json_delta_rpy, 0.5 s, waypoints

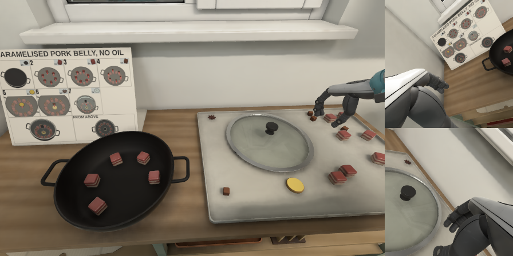R 413 -573 117, 0 0 -100, 99 -15 0, 39, tips 15 20 124, 21 74 125, 4 74 126. L 410 330 264, 0 0 -100, -100 0 0, 96, tips 15 12 123, 21 -106 124, 4 -106 125. Base. Head -26 42. Camera 218 -36 437, 67 -32 -66, -43 -90 0

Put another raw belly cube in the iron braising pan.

{"right": {"position": {"x": -37.5, "y": -116.7, "z": -23.1}, "rotation": {"roll": -0.3, "pitch": 0.3, "yaw": -8.2}, "thumb": {"thumb_x": 0.1, "thumb_y": -0.3, "thumb_z": 0.0}, "index": {"index_x": 0.0, "index_y": -0.3, "index_z": 0.0}, "middle": {"middle_x": 0.0, "middle_y": 0.1, "middle_z": 0.0}}, "head": {"pan": 0.2, "tilt": 0.1}}
